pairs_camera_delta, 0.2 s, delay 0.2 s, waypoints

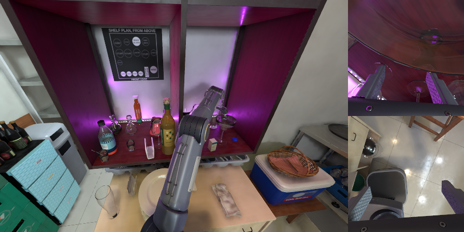R 450 353 59, 15 81 57, 54 41 -73, 110. L 192 37 803, -11 69 71, -58 54 -62, 64. Base. Head 58 30. Camera 840, 0 -87 -50

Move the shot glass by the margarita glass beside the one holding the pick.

R: position x=+0 y=+0 z=-1 rotation rx=-0.2 ry=-0.4 rz=+0.6 | L: position x=-6 y=+9 z=-12 rotation rx=-4.8 ry=-5.4 rz=-5.5 | head pan=-0.8 tilt=-0.3
